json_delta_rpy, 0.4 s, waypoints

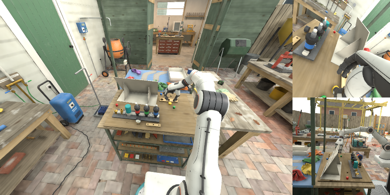R 749 15 112, 1 3 -100, 28 96 3, 44, tips 21 34 177, 34 99 178, 9 100 178, -14 57 94, -30 55 85. Base. Head 6 40. Camera 27 166 712, 76 9 -64, 11 -99 0

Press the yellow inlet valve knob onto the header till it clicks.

{"arm": {"position": {"x": 25.0, "y": -8.8, "z": -37.3}, "rotation": {"roll": 0.1, "pitch": 0.1, "yaw": 10.5}, "grip": 0.32, "thumb": {"thumb_x": 0.1, "thumb_y": -0.2, "thumb_z": 0.0}, "index": {"index_x": 0.0, "index_y": 0.1, "index_z": 0.0}, "middle": {"middle_x": 0.0, "middle_y": 0.1, "middle_z": 0.0}, "ring": {"ring_x": -0.1, "ring_y": 0.2, "ring_z": -0.4}, "little": {"little_x": 0.1, "little_y": 0.4, "little_z": -0.5}}, "base": {"forward": 0.1, "left": 0.2, "turn_left": 0.0}}
